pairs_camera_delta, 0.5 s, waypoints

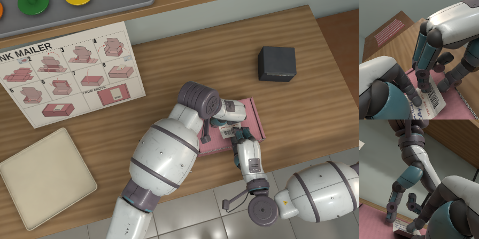R 181 55 927, -15 -46 88, 2 -89 -46, 3, tips 21 42 153, 24 76 155, 9 54 93. L 147 11 949, -8 29 95, -97 19 -14, 15, tips 21 -33 153, 23 -83 154, 9 -54 92. Camera 1007, 2 -28 -96

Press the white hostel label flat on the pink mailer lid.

R: position x=+34 y=+30 z=-30 rotation rx=-1.5 ry=+0.4 rz=-3.9 grip=+14 thumb thumb_x=+0 thumb_y=-11 thumb_z=+0 index index_x=-2 index_y=+10 index_z=+0 middle middle_x=+0 middle_y=+0 middle_z=+0 | L: position x=-2 y=+2 z=+10 rotation rx=-0.4 ry=-0.9 rz=+0.2 grip=+4 thumb thumb_x=+0 thumb_y=+0 thumb_z=+0 index index_x=-2 index_y=-9 index_z=+2
